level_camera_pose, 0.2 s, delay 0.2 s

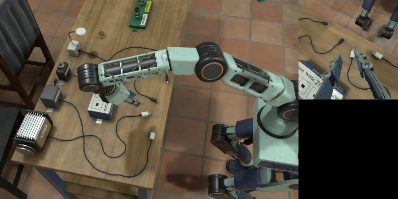R -60 954 594, 43 86 28, 56 -1 -83, 35. Base. Camera 1107, 0 85 53, 100 1 0
R485739398543586528556499417035 B500500500

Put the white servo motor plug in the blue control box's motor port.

R484754399548586515531500405034
